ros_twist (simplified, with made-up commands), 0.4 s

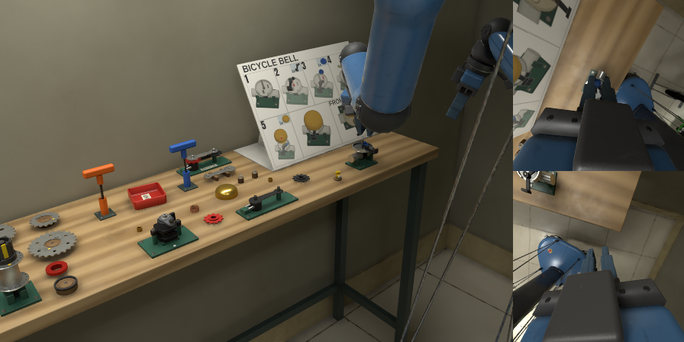R 460 -271 133, 27 21 -94, 62 -79 0, 14. L 553 -61 97, 17 -32 -93, -88 -47 0, 15. Base. Camera -516 733 603, 83 -36 -43, -42 -91 -4

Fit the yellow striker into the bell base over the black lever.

right_twist: {linear: {x: 0.000, y: 0.000, z: 0.000}, angular: {x: 0.00, y: 0.00, z: 0.00}}
right_gripper: {position: 0.014}
left_twist: {linear: {x: 0.000, y: 0.000, z: 0.022}, angular: {x: 0.00, y: 0.00, z: 0.00}}
left_gripper: {position: 0.015}
cmd_vel: {linear: {x: 0.000, y: 0.000}, angular: {z: 0.000}}
